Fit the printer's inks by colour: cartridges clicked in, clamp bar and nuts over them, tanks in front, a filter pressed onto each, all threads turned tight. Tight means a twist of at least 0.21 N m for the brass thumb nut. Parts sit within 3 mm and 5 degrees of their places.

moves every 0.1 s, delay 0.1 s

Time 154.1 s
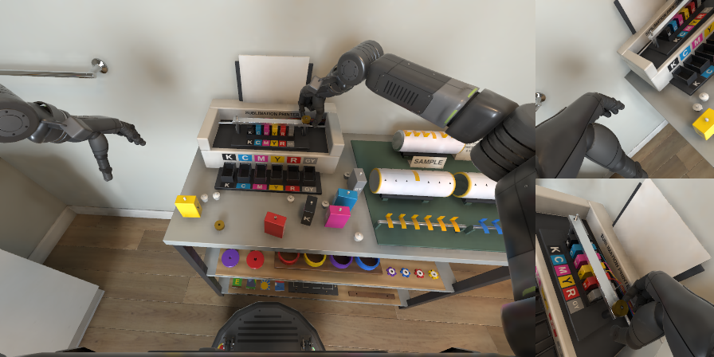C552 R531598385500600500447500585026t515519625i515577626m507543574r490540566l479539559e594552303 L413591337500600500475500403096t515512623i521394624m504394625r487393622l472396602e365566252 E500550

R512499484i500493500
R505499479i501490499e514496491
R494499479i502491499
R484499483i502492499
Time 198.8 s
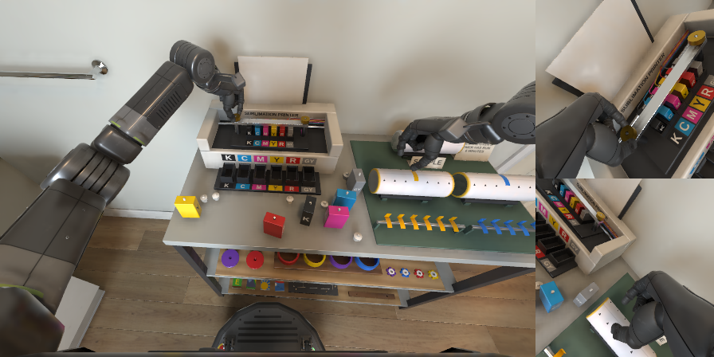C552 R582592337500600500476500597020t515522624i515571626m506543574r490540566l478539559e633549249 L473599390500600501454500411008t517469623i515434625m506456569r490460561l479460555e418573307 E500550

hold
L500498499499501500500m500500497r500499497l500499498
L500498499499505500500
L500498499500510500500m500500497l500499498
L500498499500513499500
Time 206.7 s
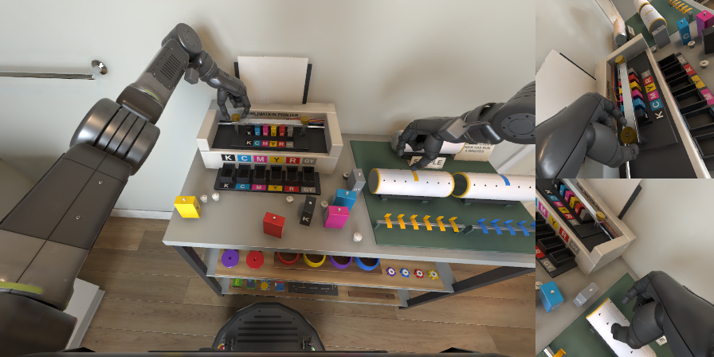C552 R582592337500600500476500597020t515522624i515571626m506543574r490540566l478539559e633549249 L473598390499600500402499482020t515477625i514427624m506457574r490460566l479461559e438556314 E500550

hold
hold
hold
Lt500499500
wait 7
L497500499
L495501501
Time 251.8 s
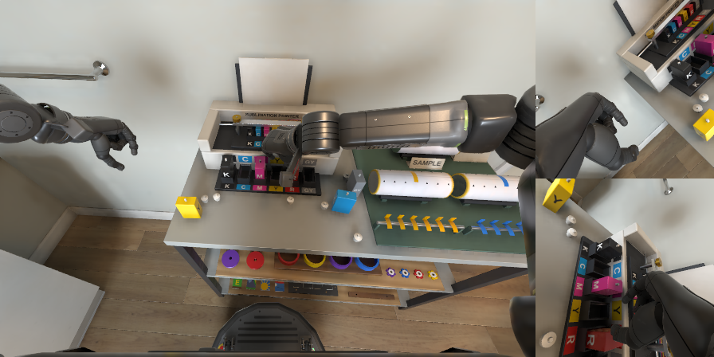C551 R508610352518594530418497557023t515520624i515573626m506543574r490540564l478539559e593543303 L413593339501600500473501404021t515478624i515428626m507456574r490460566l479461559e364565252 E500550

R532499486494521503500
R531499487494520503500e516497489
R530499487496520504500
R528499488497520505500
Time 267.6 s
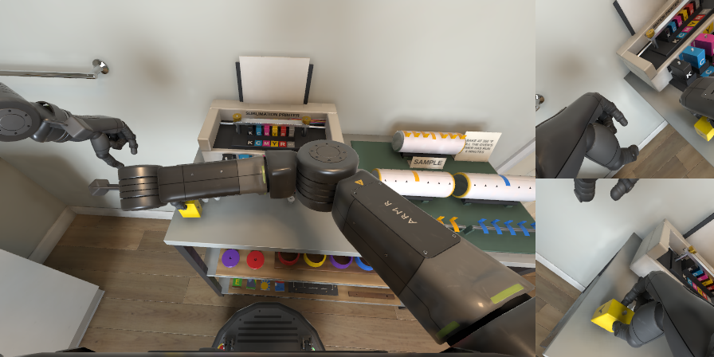C552 R443619327501600500500500600013t515526624i515564625m506544570r490540561l479539555e523569305 L413592338501600500473501404021t515478624i515428626m507456574r490460566l479461559e365565252 E500550

R510468504500484500500
R519472509500480500500i502483494m500500497r500501497l500501498
R529479514500479500500e545486515
R536484517500479500500m500500497r500501498l500501498
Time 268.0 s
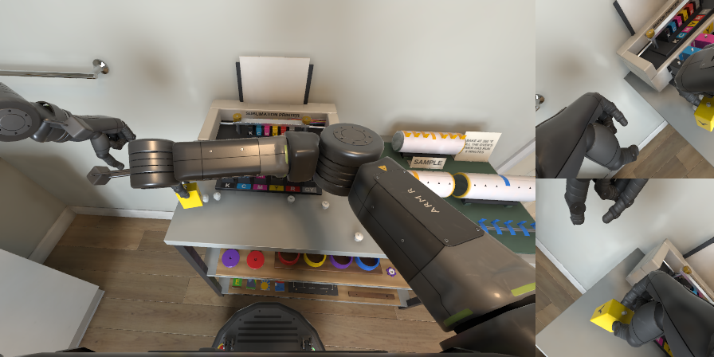C552 R448608329501600500478500598013t515526624i515563626m506544566r490540558l479540553e531563309 L413592338501600500473501404021t515478624i515428626m507456574r490460566l479461559e365565253 E500550

R537485517500479500500
R536485517500480500500m500501497r500501499l500501498
R536486518500480500500
R536486518500479500500
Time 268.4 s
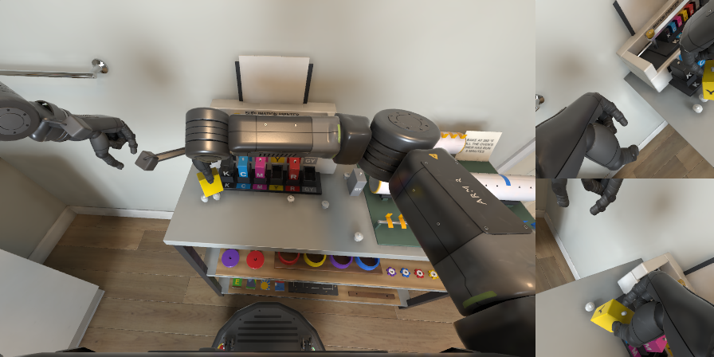C552 R462603336501600500452500588013t515526624i515563625m506545563r490541557l478541551e551560313 L413591338501600500473501404021t515478624i515428626m507456574r490460566l479461559e364565252 E500550

R537486518499479500500r499501499
R539485518499479500500e542492495
R541484519500479500500
R543483520500479500500
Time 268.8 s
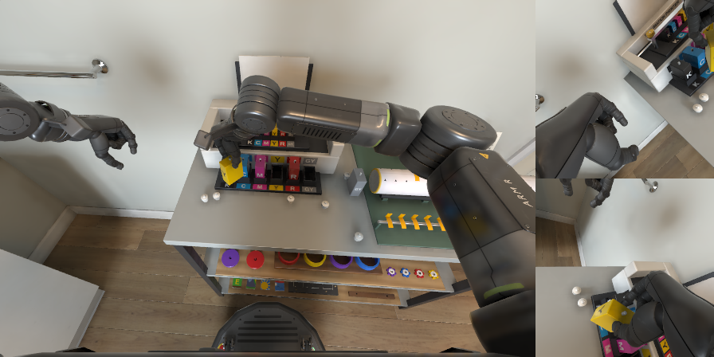C552 R476598344501600500429501571014t515526624i515563625m506545562r490542556l478542551e569558312 L413592338501600500473501404021t515478624i515428626m507456574r490460566l479461559e364565252 E500550

R543483521500479500500
R544483522500479500500
R543484521500479500500
R540489519500479500500
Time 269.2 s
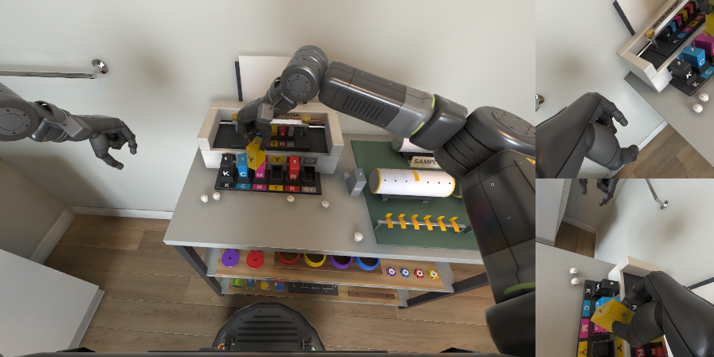C552 R492592352501600500413501549014t515526624i515563625m506545562r489542556l478542551e582556309 L413592338501600500473501404021t515478624i515428626m507456574r490460566l479461559e364565252 E500550

R535497516500479500500
R525512511500479500500
R516526506500479500500
R507538502500481500500
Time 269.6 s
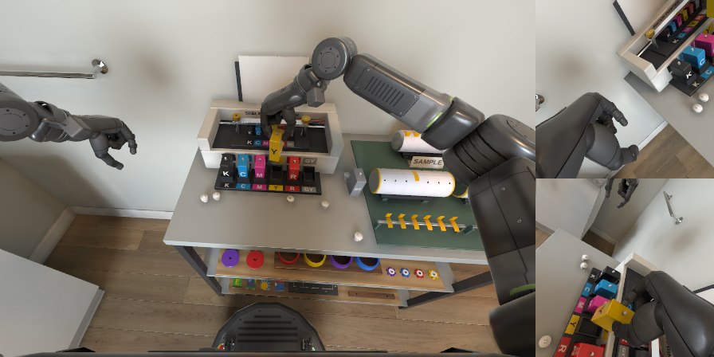C552 R504593358500600500403500522014t515526624i515563625m506545562r489542556l478542551e586559307 L413592338501600500473501404021t515478624i515428626m507456574r490460566l479461559e364565252 E500550

R503541500501484500500e492519500
R501535499501490500500
R501524499
R501512499
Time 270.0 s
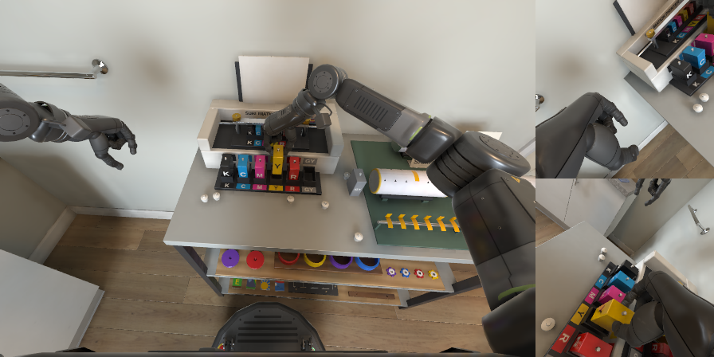C552 R505608359500600500400500504014t515526624i515563625m506545562r489542556l478542551e584566306 L413592338501600500473500404021t515478624i515428626m507456574r490460566l479461559e364565252 E500550

hold
hold
hold
R500503499500501499500
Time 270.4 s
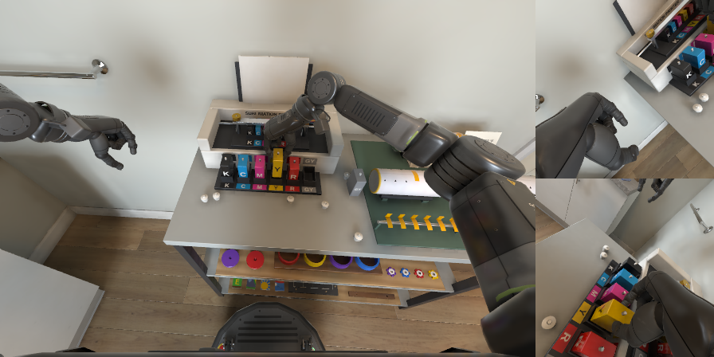C552 R505610359500600500400500504014t515526624i515563625m506545562r489542556l478542551e583568306 L413592338501600500473500404021t515478624i515428626m507456574r490460566l479461559e364565252 E500550

R499508498500503498500
R499514498
R500516499
R501515499
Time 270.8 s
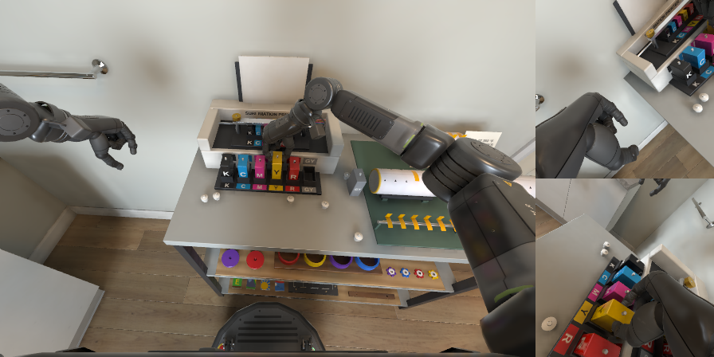C552 R505614358502600500400502506014t515526624i515563625m506545562r489542556l478542551e583569306 L413592338501600500473500404021t515478624i515428626m507456574r490460566l479461559e364565252 E500550

R501511499
R501505499
hold
hold
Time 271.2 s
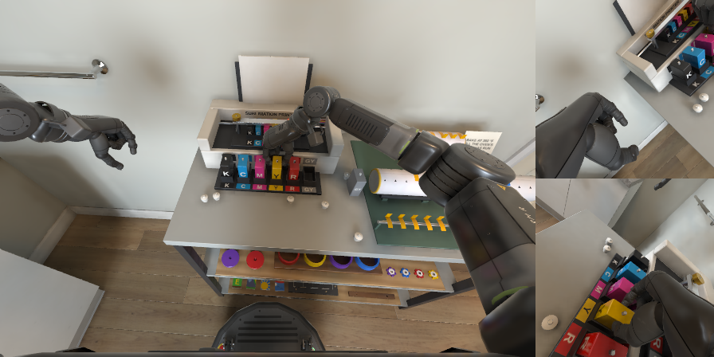C552 R505618359502600500400502507014t515526624i515563625m506545562r489542556l478542551e583572306 L413592338501600500473501404021t515478624i515428626m507456574r490460566l479461559e364565252 E500550

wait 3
R501500499
hold
hold
Rt501509498i501492498
R501499499t500499500i500499500
R501498499i500501500
R501496499t500498500i500501500
R502488499499500500500t500498500i500502500
R507479498498500500500t500498500i500502500
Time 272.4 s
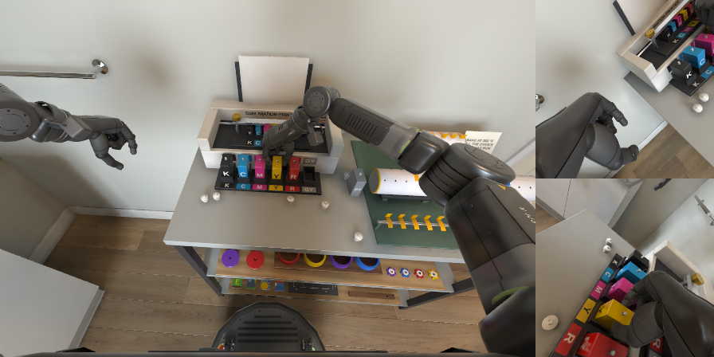C552 R505618358502600500400502506017t515523624i515565626m506545562r489542556l478542551e582571306 L413592338501600500473500404021t515478624i515428626m507456574r490460566l479461559e364565252 E500550

R525479496496500501500t500497500i500506500m500499504r500500503l500499503
R545487493495499501500t500499500r500499504e529493489
R559493491494499501500t500501500m500498508r501497504l501498506e535496484
R562494490493499501500t500501500m500499507r500499505l501499503e534496482
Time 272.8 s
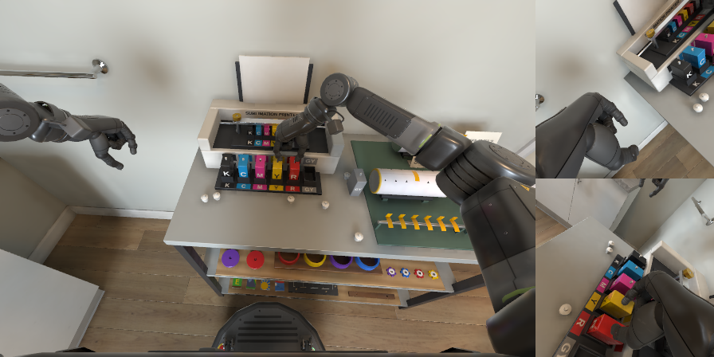C552 R516611357502600495400502506022t515521624i515571626m506544566r490542559l478541553e588569304 L413592338501600500473500404021t515478624i515428626m507456574r490460566l479461559e364565252 E500550

R561494490493499501500t500501500m500500506r500500504e531497481
R561495490493499501500m500500502r500500504l500500502e528497482
R561495490493499501500m500500502r500500502e526497482
R561495490493500501500m500500502r500500502e523496483
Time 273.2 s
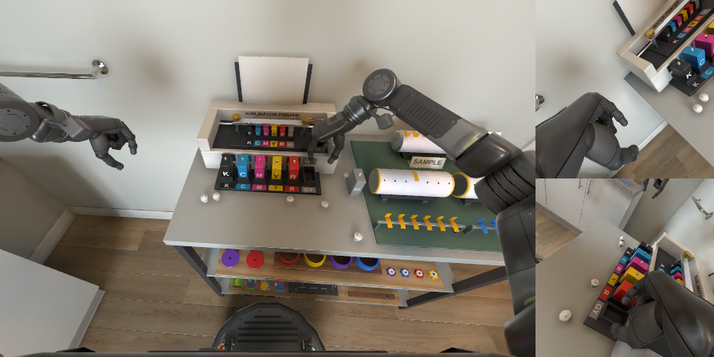C552 R539610353500599486400501504021t515522624i515572626m506543572r490540564l478540557e601568297 L413592338501600500473501404021t515478624i515428626m507456574r490460566l479461559e364565252 E500550

R560495490493500501500r500500502l500500502e520494485
R554495491493499500500
R541501493494499500500
R525506496496499500500l501500501
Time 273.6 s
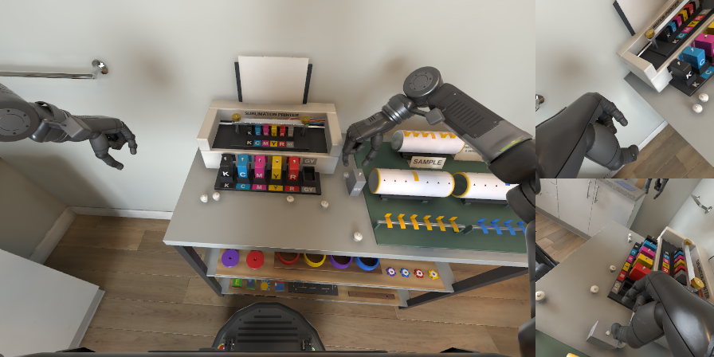C552 R561608349499597477400500504020t515522624i515572626m507543574r490540566l478539559e609566290 L413592338501600500473501404021t515478624i515428626m507456574r490460566l479461559e364565252 E500550

R511506498
hold
hold
hold
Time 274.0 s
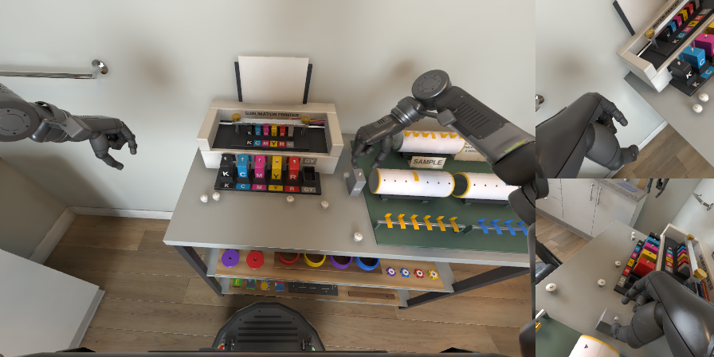C552 R566610348499597474400500503020t515522624i515572626m507543574r490540566l479539560e610566289 L413592338501600500473500404021t515478624i515428626m507456574r490460566l479461559e364565252 E500550

hold
hold
R499499499
hold
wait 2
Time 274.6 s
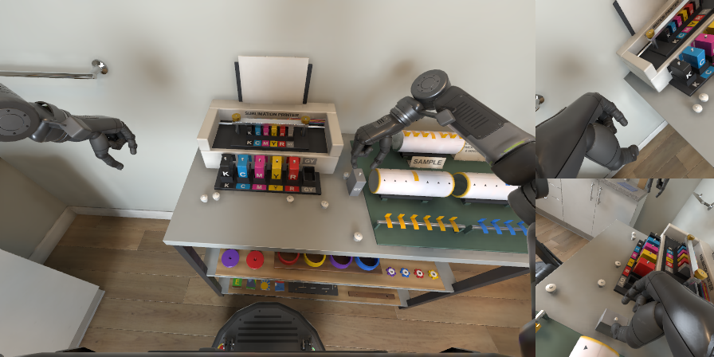C552 R565610348499597474400500503020t515522624i515572626m507543574r490540566l479539560e609566290 L413592338501600500473500404021t515478624i515428626m507456574r490460566l479461559e364565252 E500550

R501507499
R501515500
R501521500
R501521500
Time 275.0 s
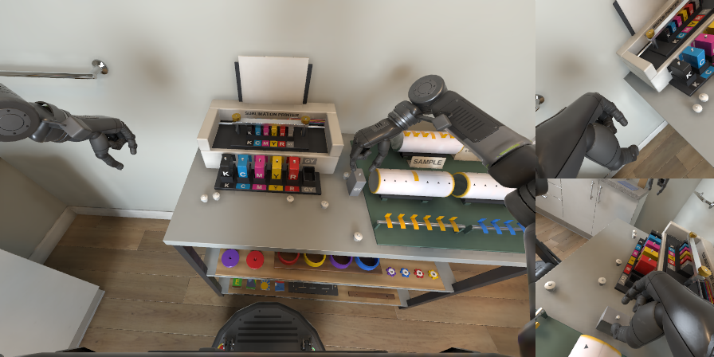C552 R565614349499597474400500503020t515522624i515572626m507543574r490540566l479539560e609567290 L413592338501600500473501404021t515478624i515428626m507456574r490460566l479461559e364565252 E500550

R501519499
R500515499
R500507499
hold
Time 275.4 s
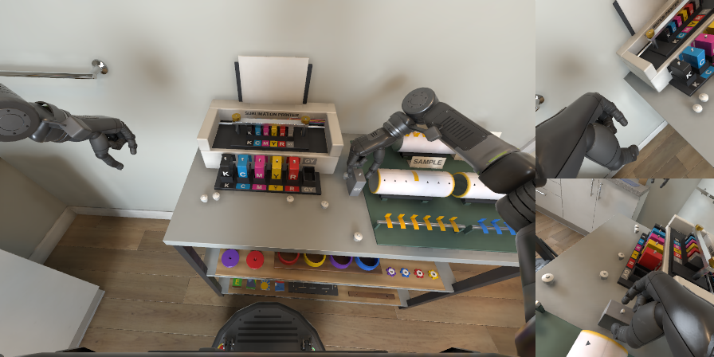C552 R566621349499597474400500503020t515522624i515572626m507543574r490540566l479539560e608571290 L413592338501600500473500404021t515478624i515428626m507456574r490460566l479461559e364565252 E500550

hold
Rt500503500i500495500
Rt500505500i500493500
hold
Rt500504500i500493500
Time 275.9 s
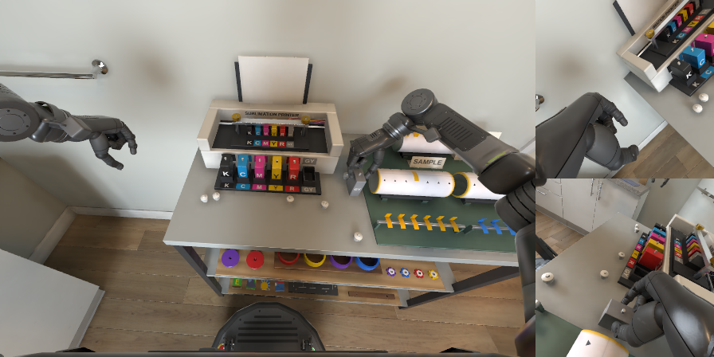C552 R566621349499597474400500503015t515525624i515567626m507543574r490540566l479539560e608571290 L413592338501600500473500404021t515478624i515428626m507456574r490460566l479461559e364565252 E500550

Rt500502500i500495499
Rt500508498i501489497m500500498r500500498l500500499
Rt501516495i503484494m500500497r500500497l500500497
Rt501518494i503483494
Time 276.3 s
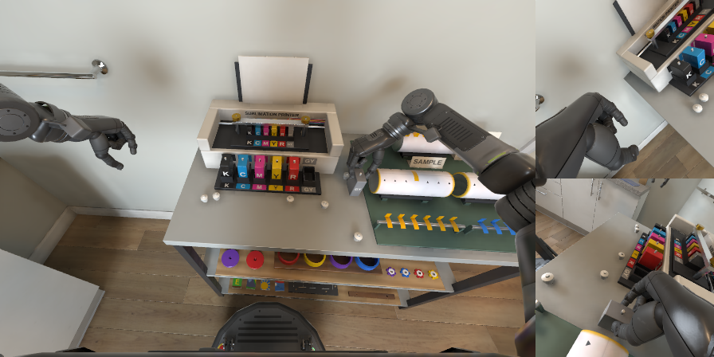C552 R566621349499597474400500503013t515526625i515564626m507543573r490540566l479539559e608571290 L413592338501600500473500404021t515478624i515428626m507456574r490460566l479461559e364565252 E500550

R500498499t502520494i503483494m500500497r500500497
R500489499t502519495m500500497r500500497l501501498
R499477499t502518495m500500497l501501498
R496463500501501500500m500500497r500500497l501501498
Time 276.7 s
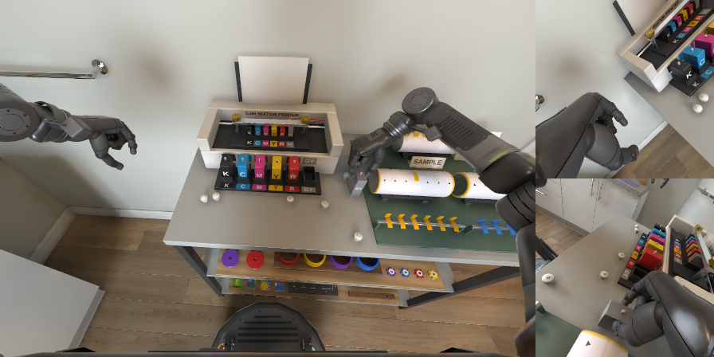C552 R566619349499597474400500503012t515527624i515564625m507544569r490540562l479540556e608571289 L413592338501600500473500404021t515478624i515428626m507456574r490460566l479461559e364565252 E500550

R488457502m500500497r500500497l500500498e501482504
R473466506500501500500e491486512
R457484510m500500497r500501497l500500498e480495518
R447497512500501500500e474501521
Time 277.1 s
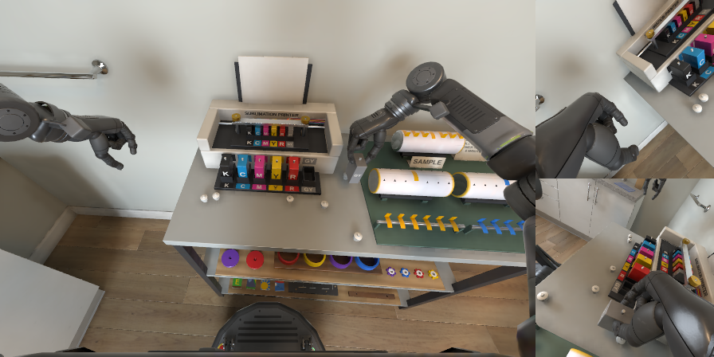C551 R558606351499597475400500504012t515527624i515564625m507544566r490540559l479540554e608565292 L413592338501600500473501404021t515478624i515428626m507456574r490460566l479461559e364565252 E500550

R446501513e471502521
R448501512500502500500m500501498r500501499l500501498e470502520
R453502511e471502517
R467506507
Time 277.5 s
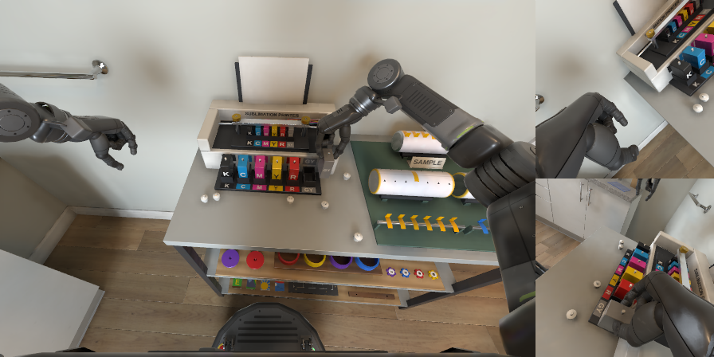C552 R538607355499597474400500506013t515527624i515564625m507544564r490541557l478541552e597566300 L413592338501600500473500404021t515478624i515428626m507456574r490460566l479461559e364565252 E500550

R483510504r499501499
R495509500
R500504499501501501500
hold
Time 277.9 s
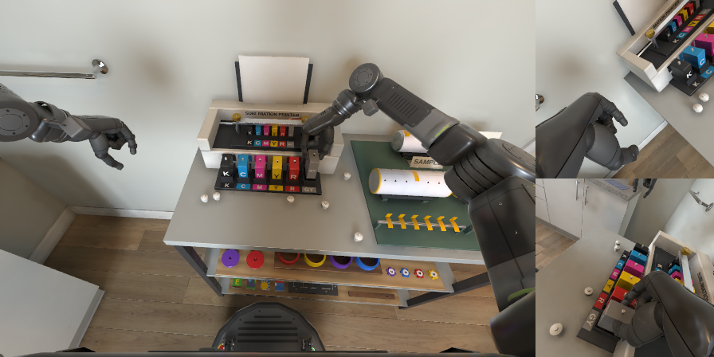C552 R531610357499597474400500506013t515527624i515564625m507545563r490542556l478542551e591567303 L413592338501600500473500404021t515478624i515428626m507456574r490460566l479461559e364565252 E500550

hold
hold
R500502499500501500500
R500507499500502499500
R500514499
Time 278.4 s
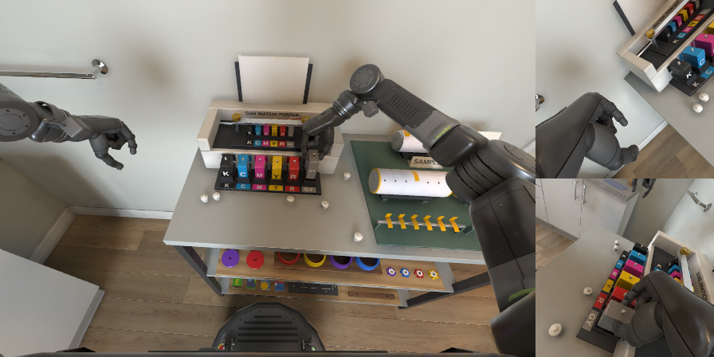C552 R531610357498597475400500508013t515527624i515564625m507545563r490542556l478542551e591568303 L413592338501600500473501404021t515478624i515428626m507456574r490460566l479461559e364565252 E500550

R501518499
R501516499
R501511499
R501505499
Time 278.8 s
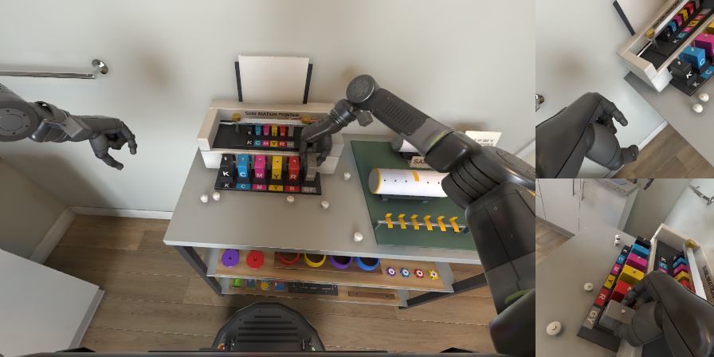C552 R531617357499597475400501509013t515527624i515564625m507545563r490542556l478542551e591571302 L413592338501600500473500404021t515478624i515428626m507456574r490460566l479461559e364565252 E500550

hold
hold
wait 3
R502499499
hold
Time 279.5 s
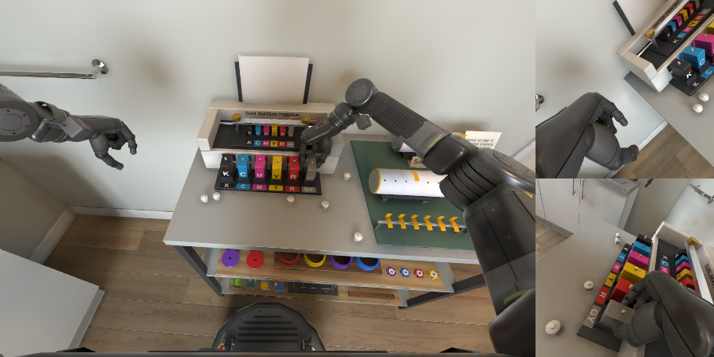C552 R531618357499597475400501509013t515527624i515564625m507545563r490542556l478542551e591571302 L413592338501600500473500404021t515478624i515428626m507456574r490460566l479461559e364565252 E500550

hold
Rt503519495i502483495
hold
Rt502514497i502487497
Rt500504499i501495499
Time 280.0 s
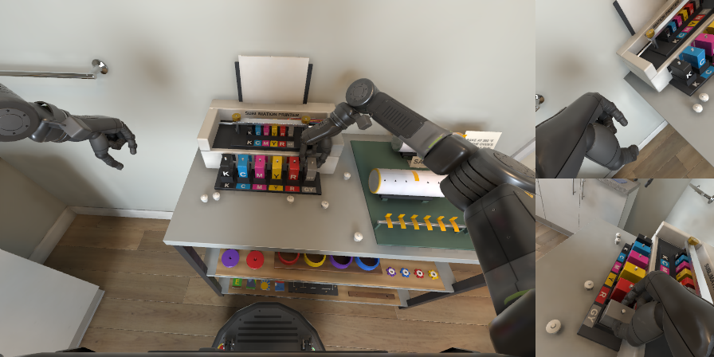C552 R531618357499597475400501509013t515527624i515564626m507545563r490542556l478542551e591571302 L413592338501600500473501404021t515478624i515428626m507456574r490460566l479461559e364565252 E500550

R501498499t500499500i501500500
Rt499498500i500501500
R501496499t500498500i500501500
R501489499501501500500t500498500i500502500
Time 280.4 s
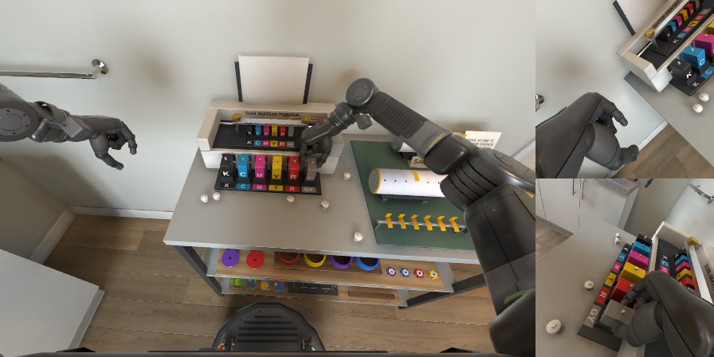C552 R531618357499597475400501509016t515525624i515566626m507545563r490542556l478542551e591571302 L413592338501600500473500404021t515478624i515428626m507456574r490460566l479461559e364565252 E500550

R502482496503503500500t500498499i500502499
R508485483506508499500t500498500e533494482
R514494467509511499500t500501500i500503500m500499505r500500503l500499504e550497466
R519502453510513498500t500501500i500502500m500498507r500499504l500499503e558498454
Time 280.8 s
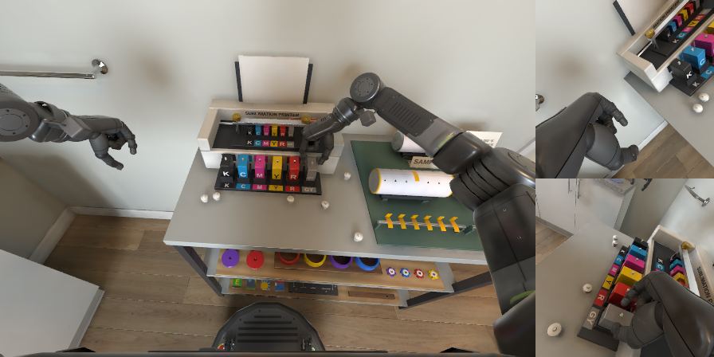C552 R532613355498598479401501513019t515523624i515568625m507545563r490542556l478542551e596569299 L413592338501600500473500404021t515478624i515428626m507456574r490460566l479461559e364565252 E500550

R520505448511514499500t500501500m499499509r500498507l501498506
R517512452510513498500r500500504l500499503
R513516460509511498500m500500502r500501504
R507520475506508498500m500500502r500500502l500500502
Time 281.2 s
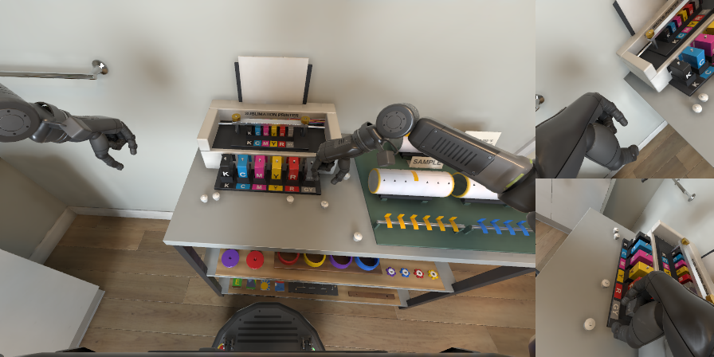C551 R539616339498600493405500532018t515524624i515570625m506543572r490541562l478539556e617569281 L413592338501600500473501404021t515478624i515428626m507456574r490460566l479461559e364565252 E500550

R503519489504506499500r500500502
R500513498502503500500
Rm500501501r500499501l501500502
Rr500499501
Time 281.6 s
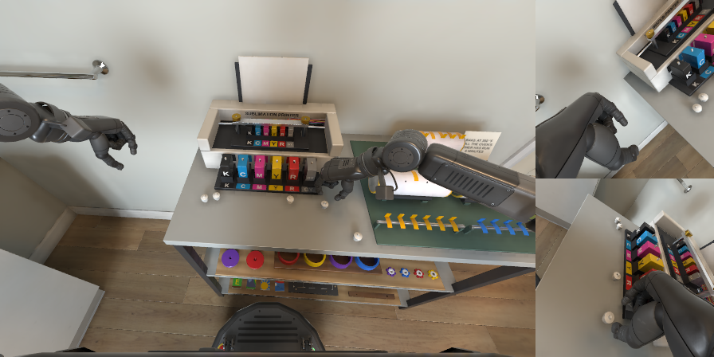C551 R541623332500600500408500540018t515523624i515570625m506543573r490541565l478539558e622570273 L413592339501600500473501404021t515478624i515428626m507456574r490460566l479461559e364565252 E500550

hold
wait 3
R500500501
hold
hold
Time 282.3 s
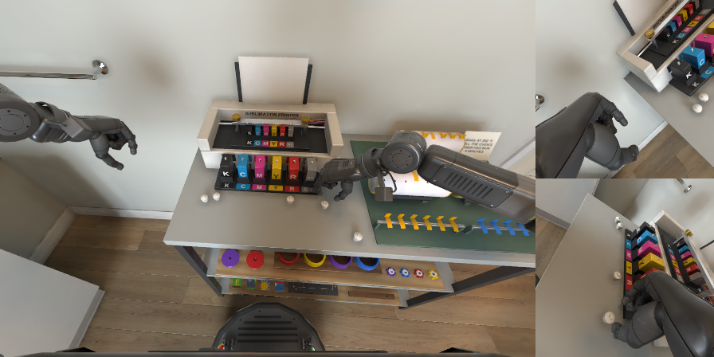C551 R540623332500600500408500540019t515523624i515570625m506544574r490540566l479539559e621570274 L413592339501600500473501404021t515478624i515428626m507456574r490460566l479461559e364565252 E500550

hold
R500507499500501500500
R500515499
R501522499
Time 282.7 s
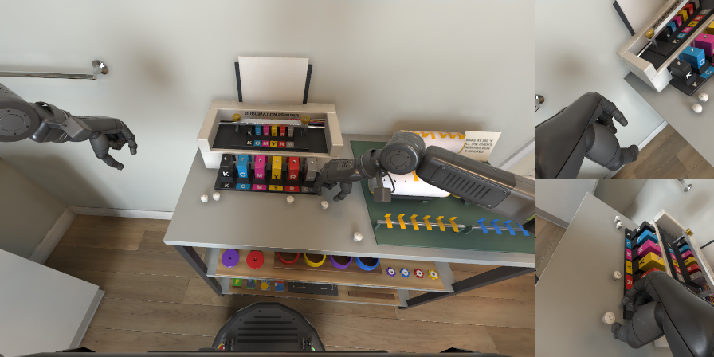C551 R540625333500600500409500541019t515523624i515570625m506544574r490540566l479539559e621571274 L413592339501600500473501404021t515478624i515428626m507456574r490460566l479461559e364565252 E500550

R501522500
R501519500
R500515499
R500508499
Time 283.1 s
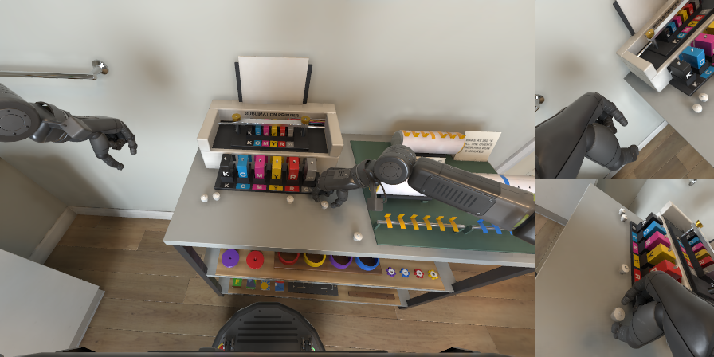C551 R540633333500600500409500541019t515523624i515570625m506544574r490540566l479539559e620574273 L413592338501600500473501404021t515478624i515428626m507456574r490460566l479461559e364565252 E500550

R500503499
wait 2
Rt500504500i500496500
hold
Rt500504500i500496500
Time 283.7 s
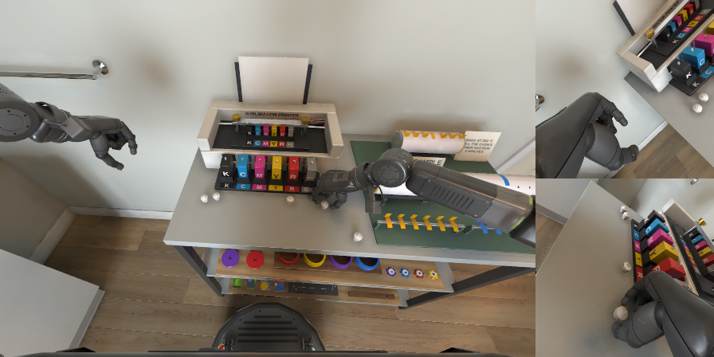C551 R540635332500600500409500541016t515525624i516569625m506544574r490540566l479539559e620575273 L413592339501600500473501404021t515478624i515428626m507456574r490460566l479461559e364565252 E500550

Rt500504500i500495500
hold
Rt500503500i500495500
Rt500499500i500499500
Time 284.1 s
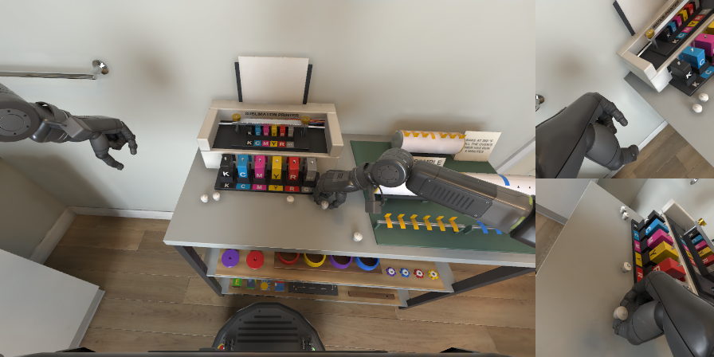C551 R540635332500600500409500541010t515529624i516564626m506544574r490540566l479539559e620575273 L413592339501600500473501404021t515478624i515428626m507456574r490460566l479461559e364565252 E500550

Rt500504499i500495498
Rt501510497i501490496m500500497r500500497l500500497
Rt501515496i502487496l501500497
R500494500m500500497r500500497
R500485500m500500497r500500497l501501498
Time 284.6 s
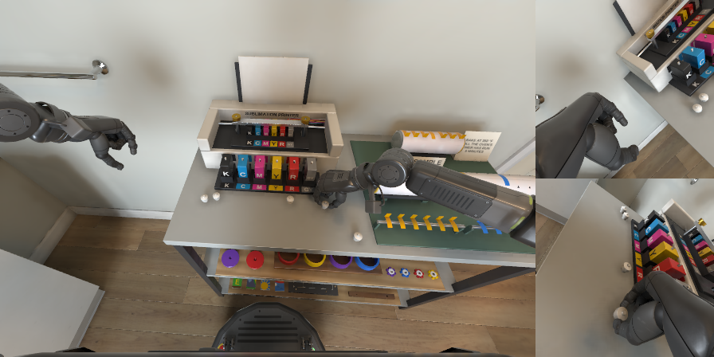C551 R540635332500600500409500541008t515530624i515562625m506544572r490540563l479539557e620575273 L413592338501600500473501404021t515478624i515428626m507456574r490460566l479461559e364565252 E500550

R500471500500501499500m500500497l501500498e504486502
R501460499500502499500m500500497r500500497l500500498
R498453505500503500500m500500497r500501497l500500498
R494455515500503500500
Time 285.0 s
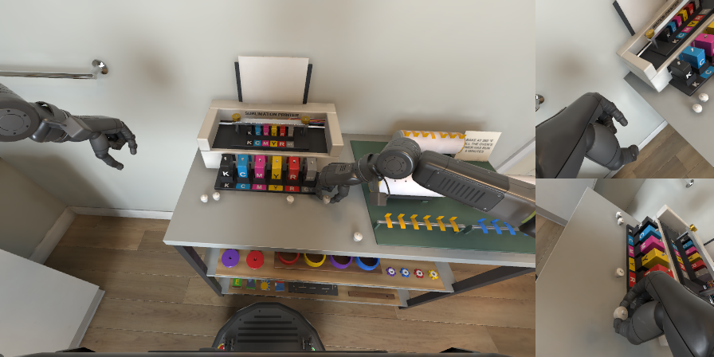C552 R540625332501600500409500542008t515531624i516562625m506544568r490540561l479540555e621570274 L413592338501600500473500404021t515478624i515428626m507456574r490460566l479461559e364565252 E500550

R489463528500503500500m500500497r500501497l500501498
R485475540500503500500
R483483545500503500500m500500497r500501498l500501498
R483487545500504500500
